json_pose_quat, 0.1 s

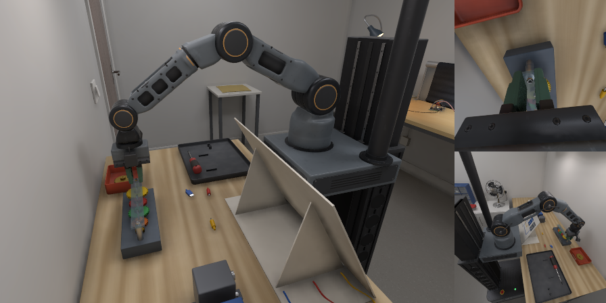R 624 -15 96, -1 0 -100, -100 1 1, 15. Base. Camera 566 717 498, -26 -86 -43, -96 29 -1
{"arm": {"position": [0.624, -0.015, 0.096], "rotation": [0.002, 0.702, -0.712, -0.003], "gripper": 0.015}, "base": [0.000, 0.000, 0.000]}

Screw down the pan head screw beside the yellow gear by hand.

{"arm": {"rotation": [0.002, 0.586, -0.810, -0.003], "gripper": 0.001}}
